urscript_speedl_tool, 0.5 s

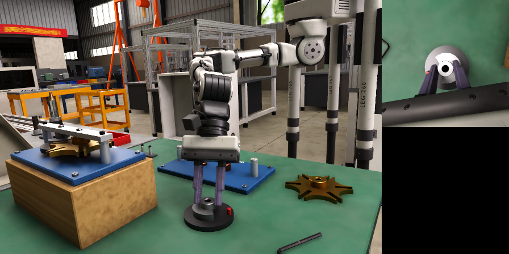R 15 252 486, -14 89 -43, -96 -1 29, 30. Base. Camera 1091, -2 22 98, 100 7 0

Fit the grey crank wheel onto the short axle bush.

speedl(in_tool([0.013, 0.008, -0.057, -0.25, 0.00, 0.52]), a=5)
rq_move(255)
set_base([0.000, 0.000, 0.000])
